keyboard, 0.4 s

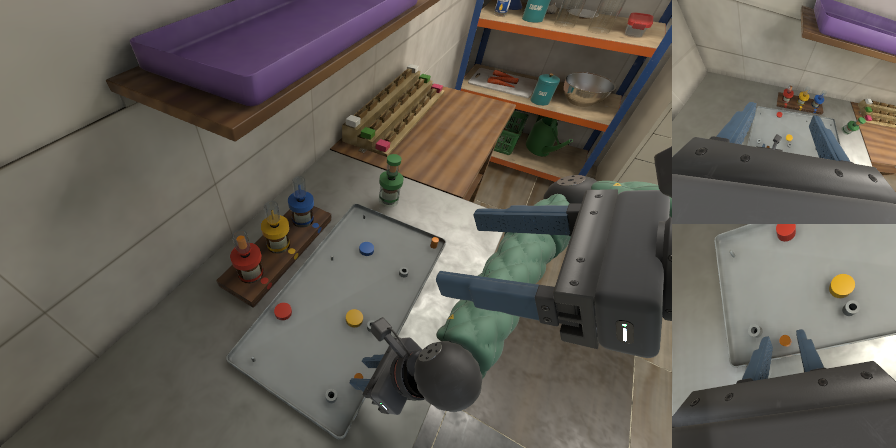R 46 664 248, -49 81 32, 54 0 84, 35. L 116 238 192, -72 47 50, 57 -1 82, 75. Base. Camera 725, -1 73 69, 100 1 0

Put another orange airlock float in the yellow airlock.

R> a1 f5
